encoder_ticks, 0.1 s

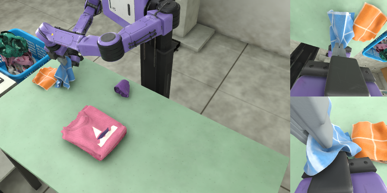R joints 169 146 -30 123 -156 -48 27, 455 -101 828, 70 42 -58, 52 -86 0, 5. L joints 87 3 83 77 -51 -95 129, 436 -102 927, -19 -9 -98, 45 -89 0, 3. Torso joints 785. Base. Camera 802 919 1835, -43 -48 -76, -74 67 0
3970,3706,1712,3448,268,1506,2355,5,3033,2077,2988,2924,1470,962,3511,3,785,0,0,2048

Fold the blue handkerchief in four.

3968,3707,1712,3454,266,1496,2358,21,3033,2083,2988,2923,1471,962,3505,0,785,0,0,2048
